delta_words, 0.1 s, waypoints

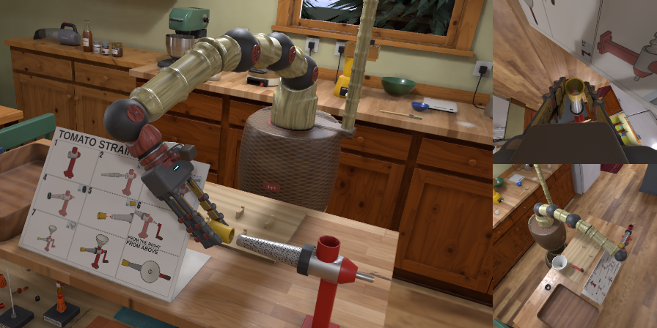R -23 476 774, 65 75 -10, 38 -21 90, 37. Base. Camera 641, 4 39 92, 100 -9 0

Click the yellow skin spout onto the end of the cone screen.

R right 11 down 3 near 5 close 37 B500500500
